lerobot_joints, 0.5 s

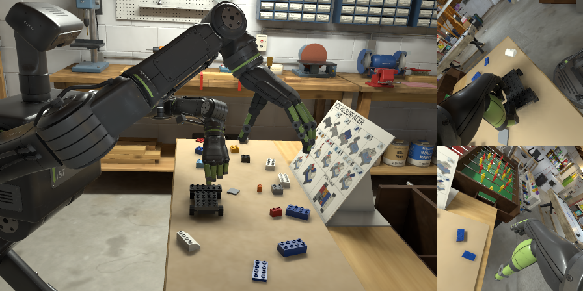R joints 113 18 -74 68 -107 96 -133, 584 -82 336, 0 0 -100, 100 0 0, 96, tips 15 -12 123, 21 106 124, 4 106 125, -13 107 122, -28 104 102. L joints 50 76 -44 118 106 -70 -36, 377 260 66, 0 1 -100, -30 95 1, 14, tips 17 -26 106, 17 -68 108, 6 -43 73, -10 -41 63, -22 -41 57. Torso joints 322. Base. Camera 640 -781 563, -21 92 -33, 97 24 5
{"right_j1.pos": 113.0, "right_j2.pos": 17.9, "right_j3.pos": -73.8, "right_j4.pos": 67.5, "right_j5.pos": -106.9, "right_j6.pos": 95.6, "right_j7.pos": -133.1, "right_grip.pos": 100, "right_thumb_x.pos": 14.9, "right_thumb_y.pos": -12.0, "right_thumb_z.pos": 123.1, "right_index_x.pos": 21.1, "right_index_y.pos": 105.6, "right_index_z.pos": 124.2, "right_middle_x.pos": 3.9, "right_middle_y.pos": 106.3, "right_middle_z.pos": 125.3, "right_ring_x.pos": -12.5, "right_ring_y.pos": 106.7, "right_ring_z.pos": 121.6, "right_little_x.pos": -28.2, "right_little_y.pos": 104.4, "right_little_z.pos": 102.2, "left_j1.pos": 49.8, "left_j2.pos": 75.9, "left_j3.pos": -43.7, "left_j4.pos": 118.1, "left_j5.pos": 106.1, "left_j6.pos": -70.1, "left_j7.pos": -36.5, "left_grip.pos": 15, "left_thumb_x.pos": 17.5, "left_thumb_y.pos": -26.2, "left_thumb_z.pos": 106.4, "left_index_x.pos": 17.1, "left_index_y.pos": -67.6, "left_index_z.pos": 108.3, "left_middle_x.pos": 5.8, "left_middle_y.pos": -43.5, "left_middle_z.pos": 73.3, "left_ring_x.pos": -9.6, "left_ring_y.pos": -41.0, "left_ring_z.pos": 62.5, "left_little_x.pos": -22.2, "left_little_y.pos": -40.7, "left_little_z.pos": 57.2, "t1.pos": 322.2, "forward.pos": 0.0, "left.pos": 0.0, "turn_left.pos": 0.0}

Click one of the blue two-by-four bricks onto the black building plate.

{"right_j1.pos": 113.0, "right_j2.pos": 17.9, "right_j3.pos": -73.8, "right_j4.pos": 67.5, "right_j5.pos": -106.9, "right_j6.pos": 95.6, "right_j7.pos": -133.1, "right_grip.pos": 100, "right_thumb_x.pos": 14.9, "right_thumb_y.pos": -12.0, "right_thumb_z.pos": 123.1, "right_index_x.pos": 21.1, "right_index_y.pos": 105.6, "right_index_z.pos": 124.3, "right_middle_x.pos": 3.9, "right_middle_y.pos": 106.3, "right_middle_z.pos": 125.3, "right_ring_x.pos": -12.6, "right_ring_y.pos": 106.7, "right_ring_z.pos": 121.6, "right_little_x.pos": -28.2, "right_little_y.pos": 104.3, "right_little_z.pos": 102.2, "left_j1.pos": 54.0, "left_j2.pos": 71.7, "left_j3.pos": -45.0, "left_j4.pos": 119.5, "left_j5.pos": 85.4, "left_j6.pos": -67.3, "left_j7.pos": 0.0, "left_grip.pos": 15, "left_thumb_x.pos": 17.6, "left_thumb_y.pos": -26.3, "left_thumb_z.pos": 106.3, "left_index_x.pos": 17.1, "left_index_y.pos": -67.6, "left_index_z.pos": 107.3, "left_middle_x.pos": 5.7, "left_middle_y.pos": -43.6, "left_middle_z.pos": 73.5, "left_ring_x.pos": -9.5, "left_ring_y.pos": -40.8, "left_ring_z.pos": 66.3, "left_little_x.pos": -21.2, "left_little_y.pos": -39.7, "left_little_z.pos": 58.7, "t1.pos": 322.1, "forward.pos": -0.1, "left.pos": 0.1, "turn_left.pos": 0.0}
